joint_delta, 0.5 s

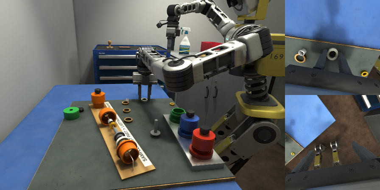R joints 137 38 -123 110 -56 79 -122, 391 -157 1045, 0 0 -100, 0 -100 0, 110. L joints 66 39 -71 100 72 -96 -11, 448 164 850, 0 0 -100, -93 -38 0, 32. Torso joints 372. Base. Camera 218 941 1170, 28 -89 -35, -95 -30 3

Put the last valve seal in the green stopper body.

L520639559663587445484497 B500500500
